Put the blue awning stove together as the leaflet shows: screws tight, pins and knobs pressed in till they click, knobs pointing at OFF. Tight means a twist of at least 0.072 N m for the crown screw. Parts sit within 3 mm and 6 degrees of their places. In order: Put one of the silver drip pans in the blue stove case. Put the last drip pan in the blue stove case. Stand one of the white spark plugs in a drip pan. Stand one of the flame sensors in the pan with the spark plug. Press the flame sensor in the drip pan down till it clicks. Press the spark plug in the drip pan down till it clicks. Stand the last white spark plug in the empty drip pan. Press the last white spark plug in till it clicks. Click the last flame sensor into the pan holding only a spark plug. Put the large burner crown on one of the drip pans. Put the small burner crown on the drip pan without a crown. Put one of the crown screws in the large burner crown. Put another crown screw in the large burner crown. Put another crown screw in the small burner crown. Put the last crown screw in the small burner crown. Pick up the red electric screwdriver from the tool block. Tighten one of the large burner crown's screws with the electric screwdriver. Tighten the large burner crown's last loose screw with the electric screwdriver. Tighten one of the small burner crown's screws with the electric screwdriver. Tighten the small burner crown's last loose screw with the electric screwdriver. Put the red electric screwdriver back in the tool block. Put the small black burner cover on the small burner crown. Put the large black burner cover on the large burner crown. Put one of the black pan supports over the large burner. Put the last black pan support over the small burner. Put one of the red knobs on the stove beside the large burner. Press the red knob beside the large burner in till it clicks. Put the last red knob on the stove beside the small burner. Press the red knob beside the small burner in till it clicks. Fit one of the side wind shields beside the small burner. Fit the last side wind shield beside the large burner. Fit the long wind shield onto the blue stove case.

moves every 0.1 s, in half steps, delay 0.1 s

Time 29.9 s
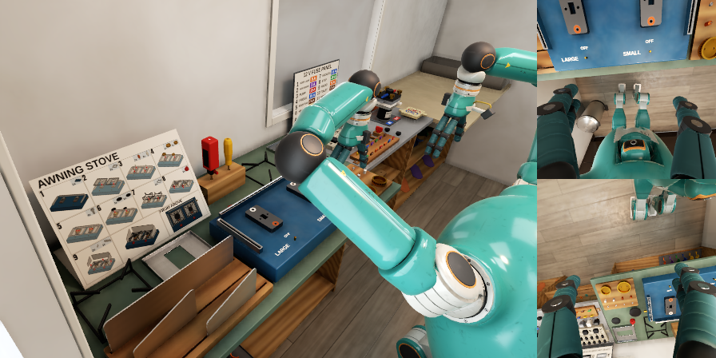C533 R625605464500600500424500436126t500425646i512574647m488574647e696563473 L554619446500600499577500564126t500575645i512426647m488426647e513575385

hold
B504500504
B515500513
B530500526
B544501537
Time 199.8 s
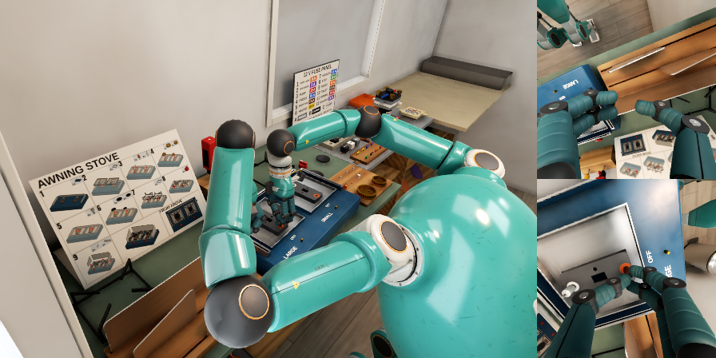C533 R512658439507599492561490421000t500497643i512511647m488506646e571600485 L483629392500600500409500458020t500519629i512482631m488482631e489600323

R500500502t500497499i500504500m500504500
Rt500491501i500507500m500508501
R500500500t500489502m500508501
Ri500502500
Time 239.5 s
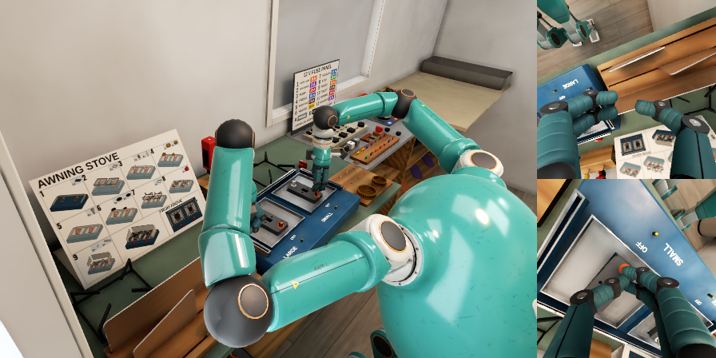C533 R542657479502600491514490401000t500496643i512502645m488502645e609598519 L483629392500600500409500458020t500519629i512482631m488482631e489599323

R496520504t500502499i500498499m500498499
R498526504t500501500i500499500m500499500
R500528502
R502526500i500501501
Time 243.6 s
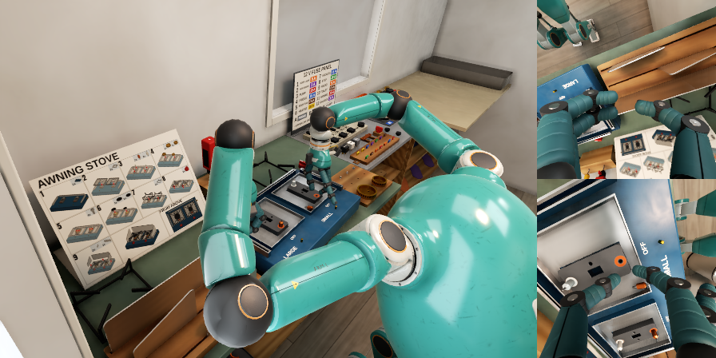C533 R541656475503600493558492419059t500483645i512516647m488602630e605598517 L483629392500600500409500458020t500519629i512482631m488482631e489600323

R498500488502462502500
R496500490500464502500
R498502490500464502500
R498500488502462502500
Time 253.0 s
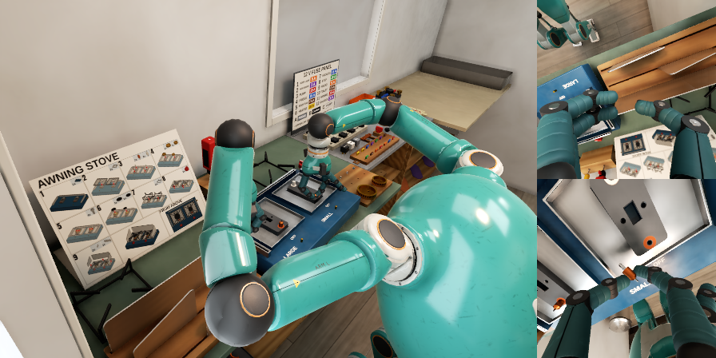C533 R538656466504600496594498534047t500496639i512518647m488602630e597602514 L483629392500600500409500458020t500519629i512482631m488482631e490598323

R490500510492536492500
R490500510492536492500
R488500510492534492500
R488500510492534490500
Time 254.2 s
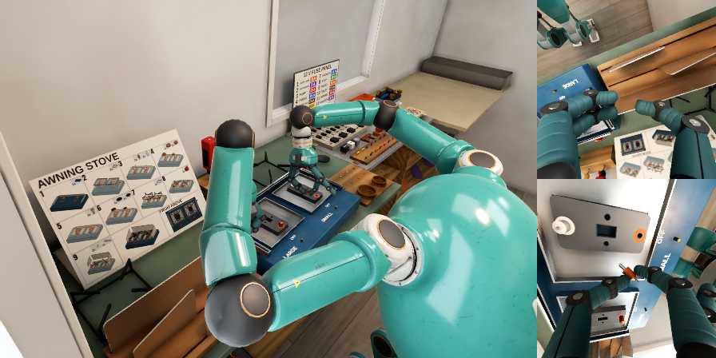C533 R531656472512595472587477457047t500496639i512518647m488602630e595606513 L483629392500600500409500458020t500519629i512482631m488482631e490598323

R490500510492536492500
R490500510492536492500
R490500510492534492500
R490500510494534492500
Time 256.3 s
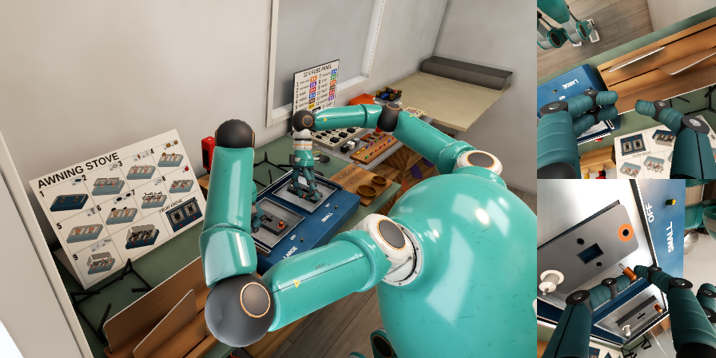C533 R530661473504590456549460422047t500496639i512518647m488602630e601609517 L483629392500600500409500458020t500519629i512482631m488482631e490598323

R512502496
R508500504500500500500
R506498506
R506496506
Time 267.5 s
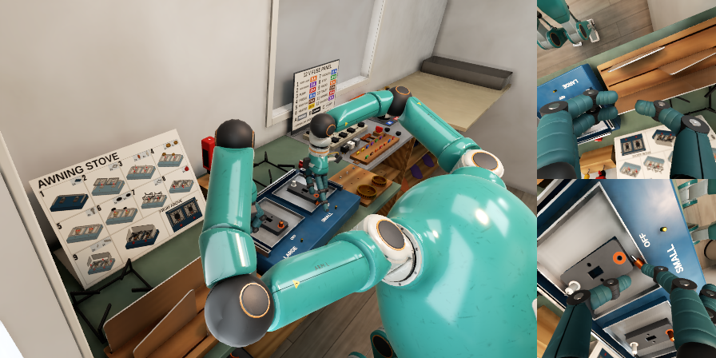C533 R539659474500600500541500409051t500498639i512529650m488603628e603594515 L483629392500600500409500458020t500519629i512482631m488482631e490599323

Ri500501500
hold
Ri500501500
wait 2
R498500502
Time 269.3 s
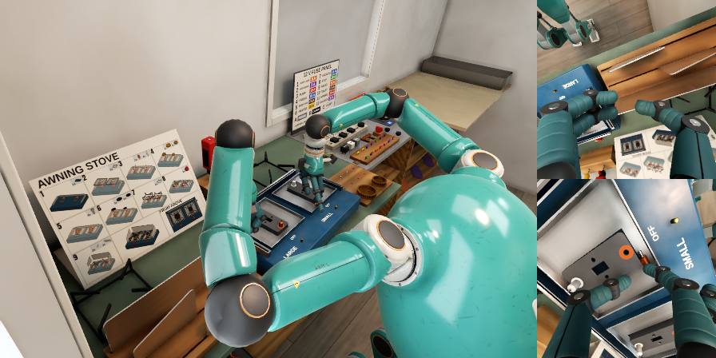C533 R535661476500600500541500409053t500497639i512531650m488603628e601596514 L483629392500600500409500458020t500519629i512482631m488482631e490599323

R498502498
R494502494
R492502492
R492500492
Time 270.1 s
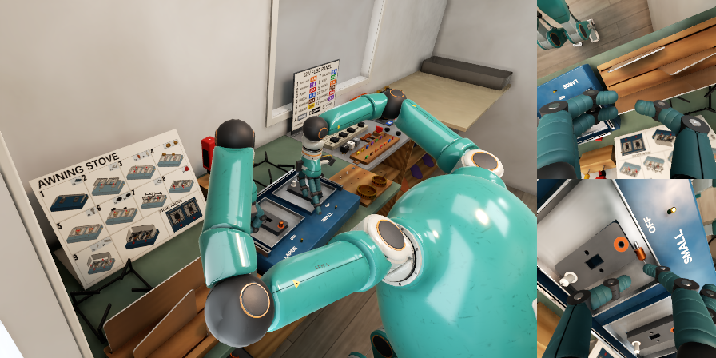C533 R533661473500600500541500409053t500497639i512531650m488603628e598596513 L483629392500600500409500458020t500519629i512482631m488482631e490599323

R490498492
R492500492
hold
hold
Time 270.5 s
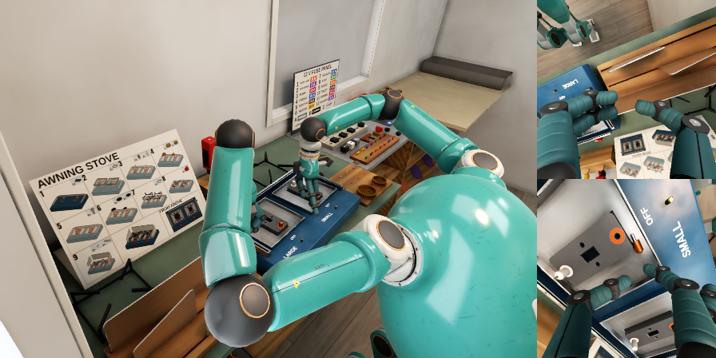C533 R531661471500600500541500409053t500497639i512531650m488603628e596596511 L483629392500600500409500458020t500519629i512482631m488482631e490599323

hold
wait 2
R510494506
R522490512
R526492516
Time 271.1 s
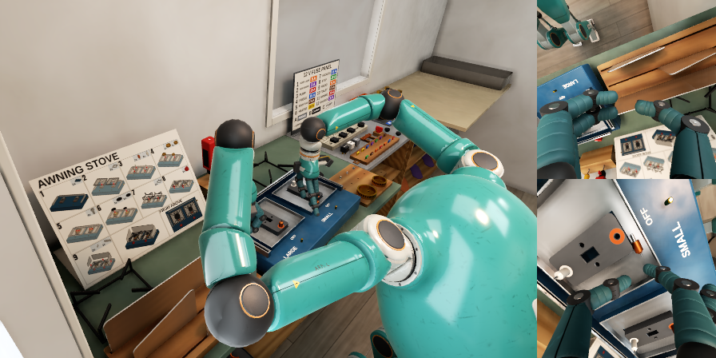C533 R532661472500600500541500409053t500497639i512531650m488603628e597596512 L483629392500600500409500458020t500519629i512482631m488482631e490599323

R524500516
R516506512
R508508508
R502506506
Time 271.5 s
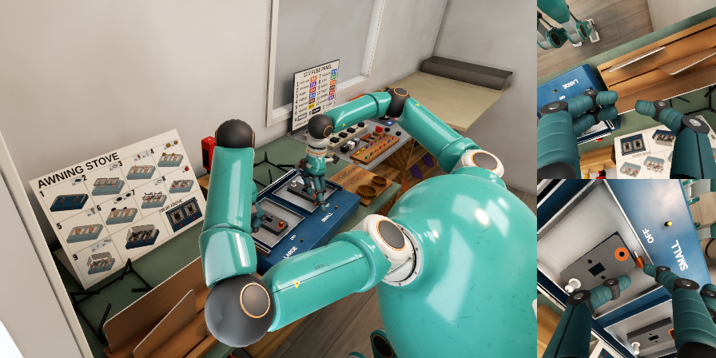C533 R537660475499600500541500409053t500497639i512531650m488603628e602595515 L483629392500600500409500458020t500519629i512482631m488482631e490599323

R498504506
R494502506
R494500506
R494500506
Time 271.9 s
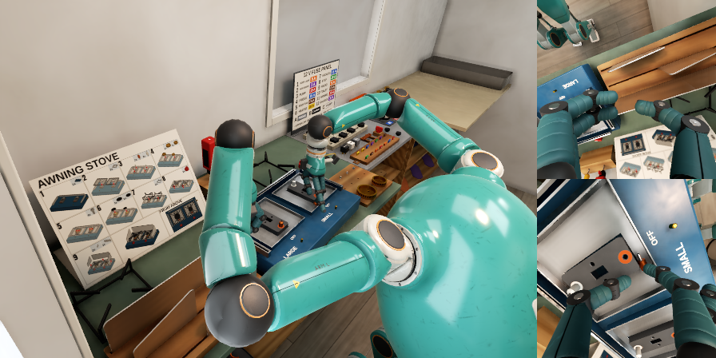C533 R537661476500600500541500409053t500497639i512532650m488603628e602596515 L483629392500600500409500458020t500519629i512482631m488482631e490599323

R494500508
R494500508
R496500508
R500494506
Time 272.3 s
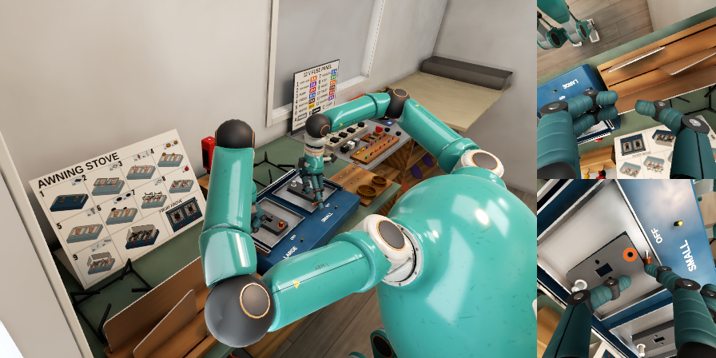C533 R535661477500600500541500409054t500497639i512533650m488603628e601596515 L483629392500600500409500458020t500519629i512482631m488482631e490599323

R504488504
R504490500
hold
hold
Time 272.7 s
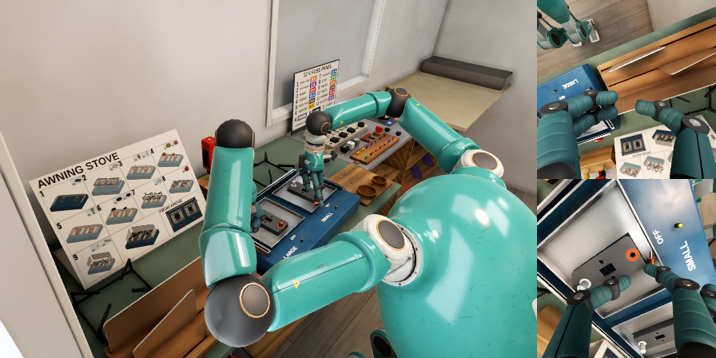C533 R536659478500600500541500409053t500497639i512532650m488603628e602595515 L483629392500600500409500458020t500519629i512482631m488482631e490599323

R500500500
hold
hold
hold
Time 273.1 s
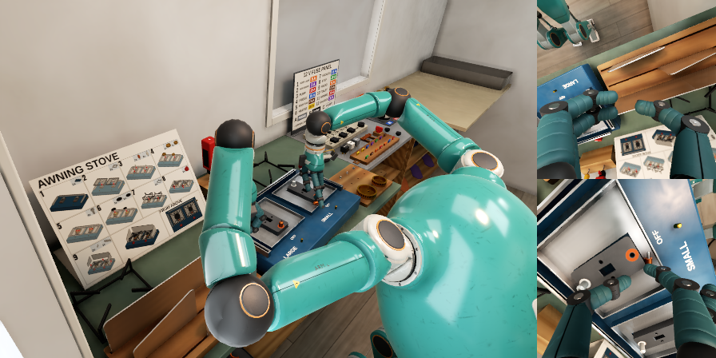C533 R536659478500600500541500409053t500497639i512532650m488603628e602595515 L483629392500600500409500458020t500519629i512482631m488482631e490599323

hold
hold
hold
hold
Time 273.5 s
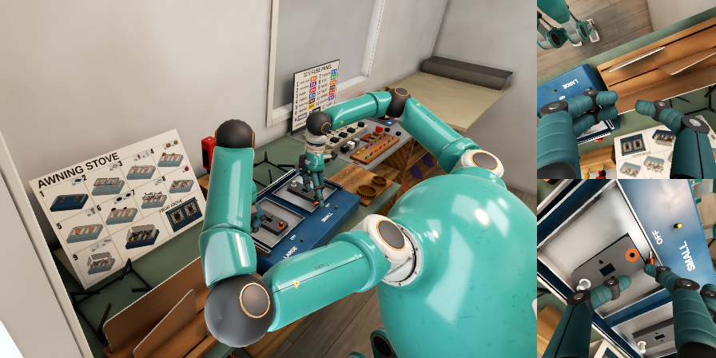C533 R536659478500600500541500409053t500497639i512532650m488603628e602595515 L483629392500600500409500458020t500519629i512482631m488482631e490599323

hold
hold
hold
hold
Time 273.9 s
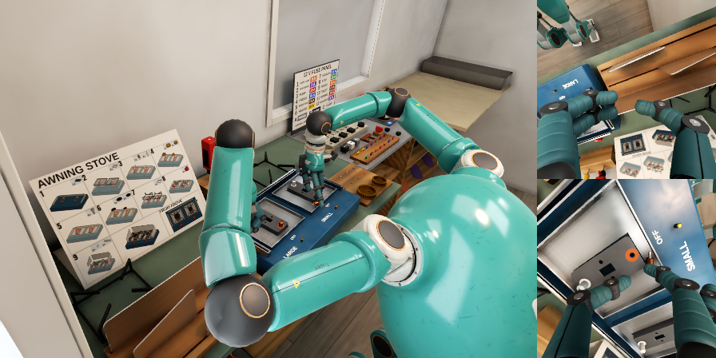C533 R536659478500600500541500409053t500497639i512532650m488603628e602595515 L483629392500600500409500458020t500519629i512482631m488482631e490599323

hold
hold
hold
hold
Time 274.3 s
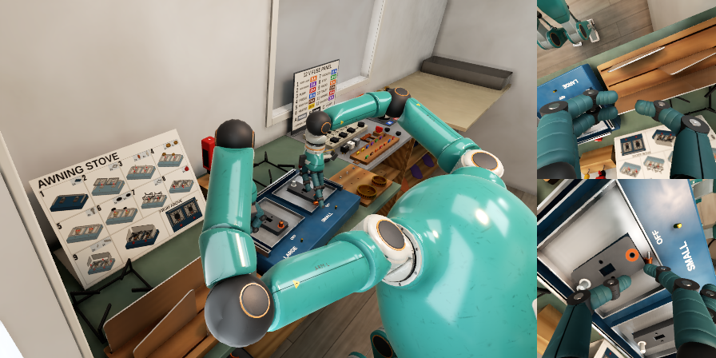C533 R536659478500600500541500409053t500497639i512532650m488603628e602595515 L483629392500600500409500458020t500519629i512482631m488482631e490599323

hold
hold
hold
hold
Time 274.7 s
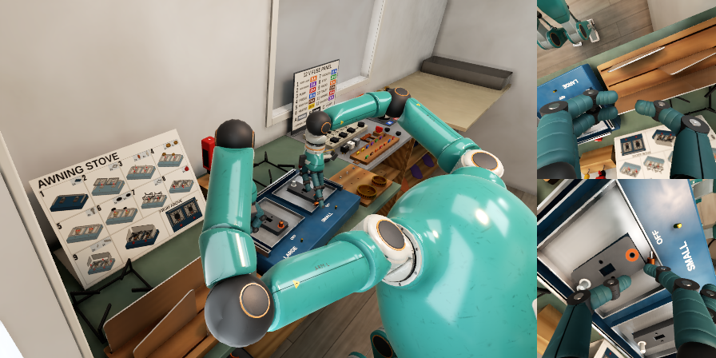C533 R536659478500600500541500409053t500497639i512532650m488603628e602595515 L483629392500600500409500458020t500519629i512482631m488482631e490599323

R512502506
R524504512
R522508512
R514510508
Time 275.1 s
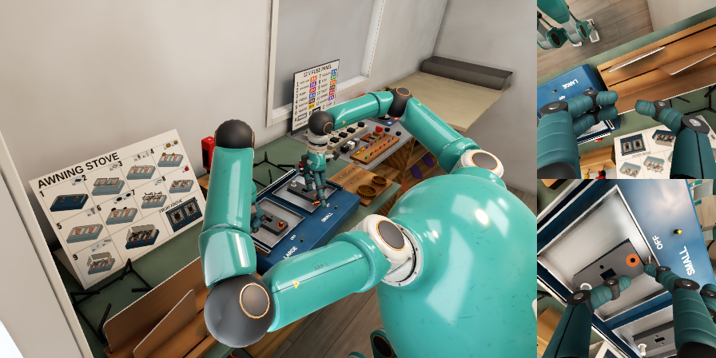C533 R538660480500600500541500409053t500497639i512532650m488603628e605596517 L483629392500600500409500458020t500519629i512482631m488482631e490599323

R504510502
R496508496e494496496
R494504492
R492500492
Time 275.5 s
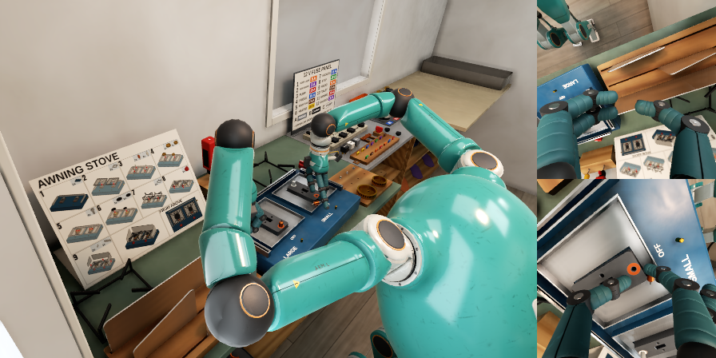C533 R540662480500600500541500409053t500497639i512532650m488603628e606596517 L483629392500600500409500458020t500519629i512482631m488482631e490599323

R492500492
R490500492
R490500492
R490500494
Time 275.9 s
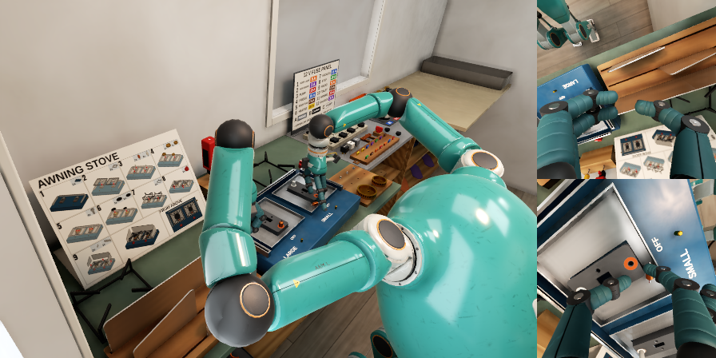C533 R538662478500600500541500409053t500497639i512532650m488603628e604596516 L483629392500600500409500458020t500519629i512482631m488482631e490599323

R488500494
R488500494
R490500496
R492498498
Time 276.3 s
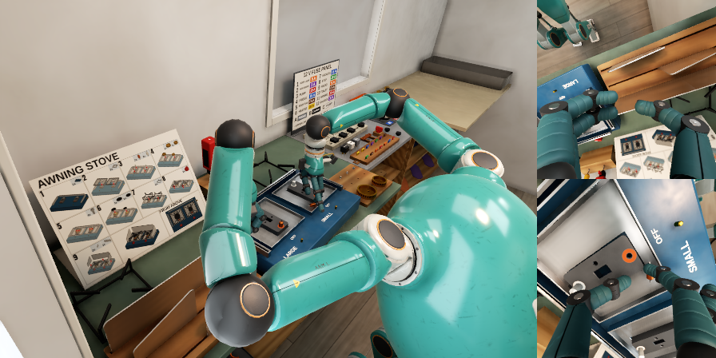C533 R536662477500600500541500409053t500497639i512532650m488603628e601596515 L483629392500600500409500458020t500519629i512482631m488482631e490599323

R498490500
R502482500
R504488500
R502496500
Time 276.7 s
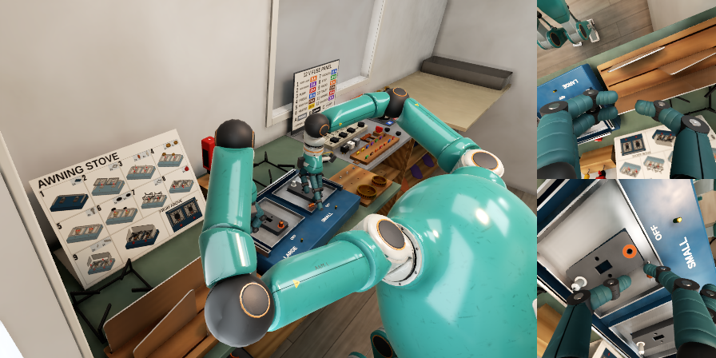C533 R535660477500600500541500409053t500497639i512532650m488603628e601595514 L483629392500600500409500458020t500519629i512482631m488482631e490599323

hold
hold
hold
R498502486m500502498
R496504474
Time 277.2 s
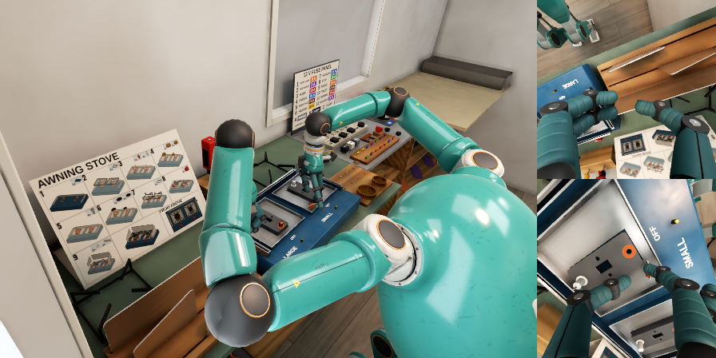C533 R535659477500600500541500409053t500497639i512532650m488603628e601595514 L483629392500600500409500458020t500519629i512482631m488482631e490599323

R496508476
R498510486
R498512496
R498512502
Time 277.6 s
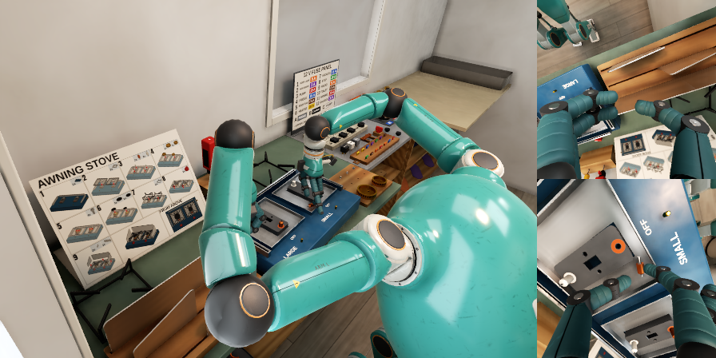C533 R535661472500600500541500409053t500497639i512532650m488604628e599595513 L483629392500600500409500458020t500519629i512482631m488482631e490599323

R496508504
R494504504
R492504506
R492504506
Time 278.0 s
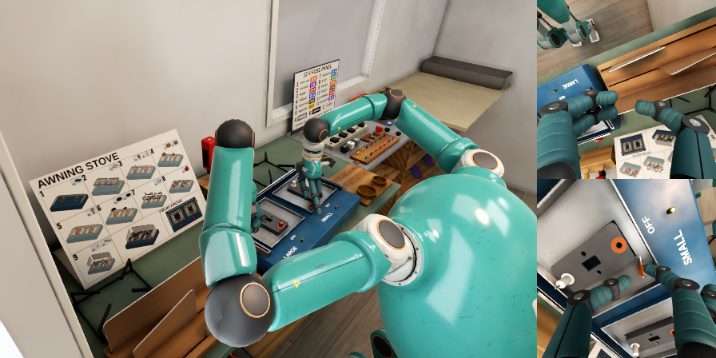C533 R534662473500600500541500409053t500498639i512532650m488604628e598596513 L483629392500600500409500458020t500519629i512482631m488482631e490599323

R494502506
R494500504
R498494502
R502488496502502500500
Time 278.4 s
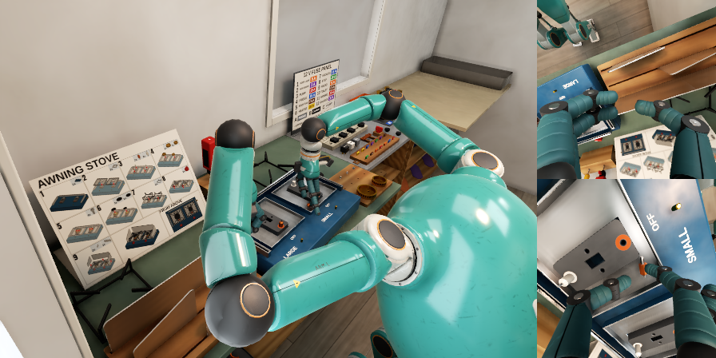C533 R532662474500600500541500409054t500498639i512533650m488604628e597597513 L483629392500600500409500458020t500519629i512482631m488482631e490599323

R506486490502510496500
R506486484502518492500
R506486482502520490500
R506488482502518490500
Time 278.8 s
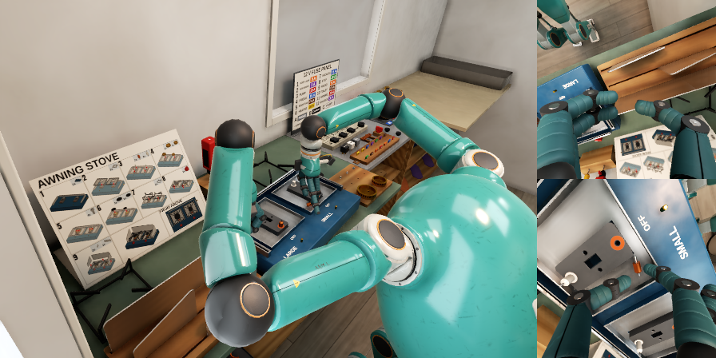C533 R533660472503600501534500406053t500498639i512532650m488604628e596595511 L483629392500600500409500458020t500519629i512482631m488482631e490599323

R504494490502512494500
hold
hold
Rt500497503i500499499
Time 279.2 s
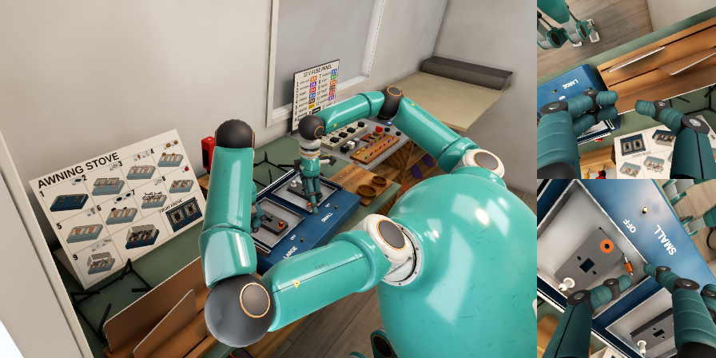C533 R535658470508600502525500403053t500498639i512532650m488604628e594593509 L483629392500600500409500458020t500519629i512482631m488482631e490599323

Rt500493504i500494499
Rt500493504
Rt500493503i500494499
Rt500495503i500494499
Rt500496502
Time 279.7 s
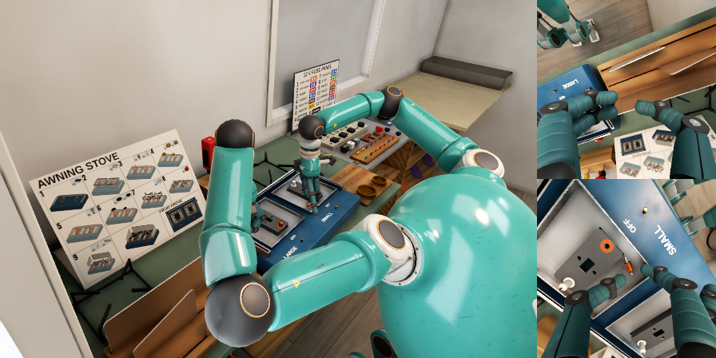C533 R534658470508600502526500403058t500490643i512526649m488604628e594593509 L483629392500600500409500458020t500519629i512482631m488482631e490599323

Rt500497502i500496499
hold
hold
R500508500500510500500i500499499
R498516498500520500500i500499499
